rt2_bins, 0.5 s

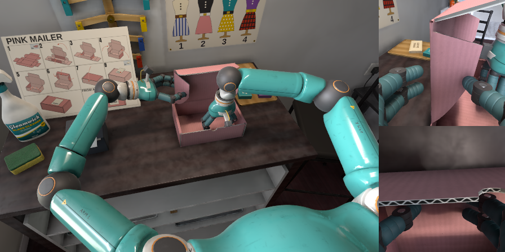R 519 -14 20, 7 1 -100, -1 100 1, 50, tips 0 -34 146, 12 33 147, -12 33 146. L 616 111 147, 18 -95 -26, -98 -19 1, 47, tips 0 34 145, 12 -30 146, -12 -30 146. Base. Camera 3 216 662, 64 -15 -75, -22 -98 1

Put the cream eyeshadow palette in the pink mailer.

0 128 128 128 128 128 128 133 128 127 127 128 129 127 128 128 128 131 178 127 128 128 128 162 128 122 129 128 129 128 128 128 128 128 128 128
